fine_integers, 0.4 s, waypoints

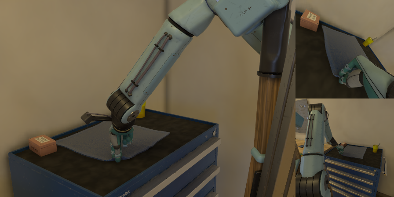R 498 493 17, 4 0 -100, 100 5 4, 1, tips 15 35 126, 25 50 126, 6 51 126, -10 41 66, -21 39 59. Camera -412 508 449, 96 -12 -26, -13 -99 -1
49817,49307,1688,21414,22600,454,98,1506,3463,12632,2480,5007,12568,620,5115,12599,-1003,4056,6574,-2120,3949,5897

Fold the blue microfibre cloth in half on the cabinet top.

49914,49309,1774,21411,22604,431,20,1982,7640,10620,1778,3180,11714,399,3482,11537,-1003,4056,6274,-2120,3949,5597
